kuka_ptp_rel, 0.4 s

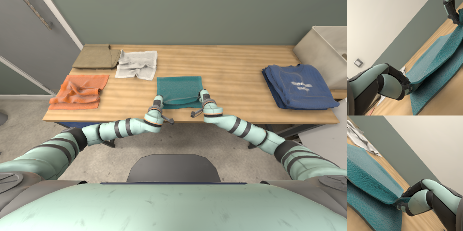R joints 26 40 -51 112 0 -75 96, 500 -152 847, 47 0 -88, 88 0 47, 1, tips 15 32 104, 18 46 105, 6 45 105. L joints 37 33 -67 113 5 -95 113, 464 70 847, 47 0 -88, -88 0 -47, 0, tips 17 -38 102, 19 -46 105, 7 -43 104. Torso joints 275. Base. Head 0 57. Camera 108 0 1383, 46 0 -89, 0 -100 0

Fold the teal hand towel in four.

R: PTP_REL {A1 -1.72, A2 -0.56, A3 -0.89, A4 -0.81, A5 -3.11, A6 1.19, A7 1.04}
R: GRIP(0.0)
L: PTP_REL {A1 -1.66, A2 -0.39, A3 -1.41, A4 -1.03, A5 -2.88, A6 0.90, A7 1.18}
